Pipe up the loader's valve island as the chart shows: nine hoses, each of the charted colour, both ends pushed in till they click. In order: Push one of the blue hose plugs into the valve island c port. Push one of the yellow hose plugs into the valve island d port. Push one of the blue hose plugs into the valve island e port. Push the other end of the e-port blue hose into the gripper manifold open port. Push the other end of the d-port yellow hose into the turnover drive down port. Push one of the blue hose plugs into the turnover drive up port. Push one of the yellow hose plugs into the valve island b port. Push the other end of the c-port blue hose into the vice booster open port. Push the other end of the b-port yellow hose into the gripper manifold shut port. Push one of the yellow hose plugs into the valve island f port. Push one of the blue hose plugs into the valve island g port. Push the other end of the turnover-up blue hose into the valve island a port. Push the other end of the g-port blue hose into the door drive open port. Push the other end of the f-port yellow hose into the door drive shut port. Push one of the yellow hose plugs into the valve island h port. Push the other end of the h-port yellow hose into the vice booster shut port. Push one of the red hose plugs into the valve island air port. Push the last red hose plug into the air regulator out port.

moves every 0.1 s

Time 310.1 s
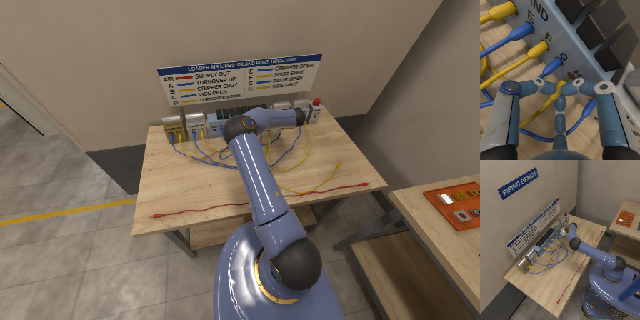C552 R536661432467572561584492554010t500485632i509505632m488507632e500587342 E488552

hold
hold
hold
R500498501
hold
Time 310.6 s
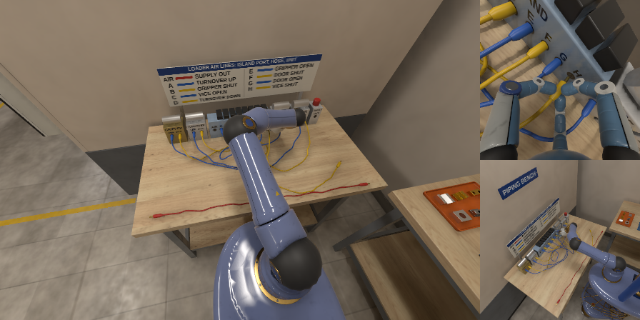C552 R536660433467572561584492554010t500486632i509505632m488507632e500587342 E488552

R500498501
hold
hold
hold
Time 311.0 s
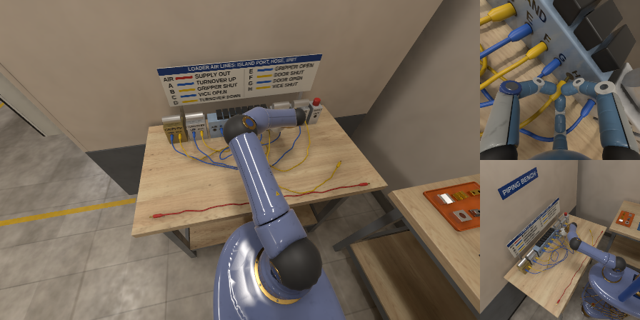C552 R536660433467572561584492554010t500486632i509505632m488507632e500587342 E488552

R500500501
R500500502
R500500503
R500500503
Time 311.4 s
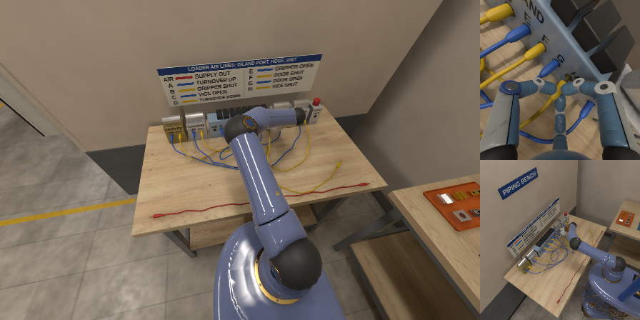C552 R535660434467572561584492554010t500486632i509505632m488507632e501587342 E488552

R499502503
R498503503
hold
Rt499513490i498499500m515485482
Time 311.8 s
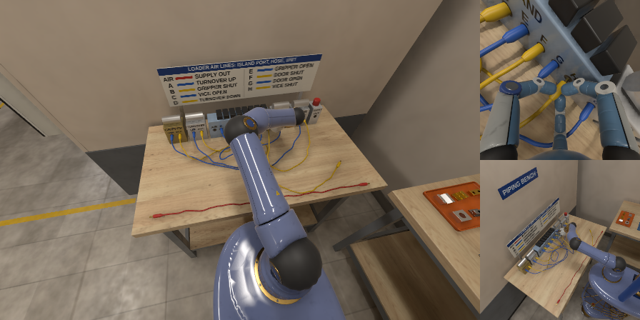C552 R535661435467572561584492554010t500486632i509505631m488507632e501588343 E488552

Rt499515489i496498499m517484480
Rt499516487i494496497m519483477
R500500501501500501500t499517486i493496496m520483476
R499501501508502505500t499516487m518484478
